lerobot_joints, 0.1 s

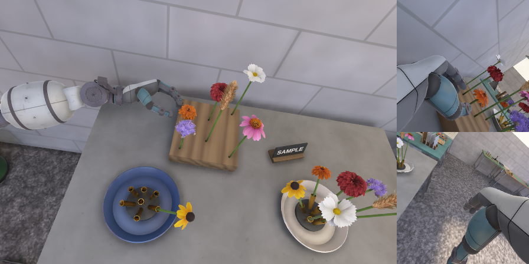R joints 99 22 -68 104 54 -102 71, 690 68 1270, 0 0 -100, 100 0 0, 119, tips 21 -14 152, 30 130 154, 6 130 155. L joints 6 31 38 83 75 -18 40, 598 812 961, 96 -24 -13, -24 -97 1, 36, tips 22 -30 153, 30 -86 155, 6 -86 154. Torso joints 540. Base. Camera 744 377 1567, -5 53 -85, 94 31 14
{"right_j1.pos": 98.9, "right_j2.pos": 21.5, "right_j3.pos": -67.6, "right_j4.pos": 104.5, "right_j5.pos": 53.7, "right_j6.pos": -102.3, "right_j7.pos": 71.2, "right_grip.pos": 100, "right_thumb_x.pos": 21.3, "right_thumb_y.pos": -13.6, "right_thumb_z.pos": 151.9, "right_index_x.pos": 30.0, "right_index_y.pos": 129.6, "right_index_z.pos": 153.6, "right_middle_x.pos": 5.7, "right_middle_y.pos": 130.2, "right_middle_z.pos": 154.5, "left_j1.pos": 6.2, "left_j2.pos": 31.4, "left_j3.pos": 37.7, "left_j4.pos": 82.5, "left_j5.pos": 75.1, "left_j6.pos": -18.0, "left_j7.pos": 39.7, "left_grip.pos": 30, "left_thumb_x.pos": 21.7, "left_thumb_y.pos": -29.8, "left_thumb_z.pos": 153.4, "left_index_x.pos": 30.1, "left_index_y.pos": -85.7, "left_index_z.pos": 154.6, "left_middle_x.pos": 5.8, "left_middle_y.pos": -85.9, "left_middle_z.pos": 154.3, "t1.pos": 540.3, "forward.pos": 0.0, "left.pos": 0.0, "turn_left.pos": 0.0}

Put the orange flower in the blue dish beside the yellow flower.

{"right_j1.pos": 98.9, "right_j2.pos": 21.5, "right_j3.pos": -67.6, "right_j4.pos": 104.4, "right_j5.pos": 53.7, "right_j6.pos": -102.3, "right_j7.pos": 71.1, "right_grip.pos": 100, "right_thumb_x.pos": 21.2, "right_thumb_y.pos": -13.5, "right_thumb_z.pos": 151.9, "right_index_x.pos": 30.0, "right_index_y.pos": 129.5, "right_index_z.pos": 153.6, "right_middle_x.pos": 5.7, "right_middle_y.pos": 130.2, "right_middle_z.pos": 154.5, "left_j1.pos": 7.9, "left_j2.pos": 31.0, "left_j3.pos": 36.9, "left_j4.pos": 81.8, "left_j5.pos": 72.4, "left_j6.pos": -18.4, "left_j7.pos": 41.8, "left_grip.pos": 23, "left_thumb_x.pos": 21.7, "left_thumb_y.pos": -35.8, "left_thumb_z.pos": 153.4, "left_index_x.pos": 30.1, "left_index_y.pos": -80.7, "left_index_z.pos": 154.6, "left_middle_x.pos": 5.8, "left_middle_y.pos": -80.8, "left_middle_z.pos": 154.3, "t1.pos": 540.4, "forward.pos": 0.0, "left.pos": 0.2, "turn_left.pos": 0.0}
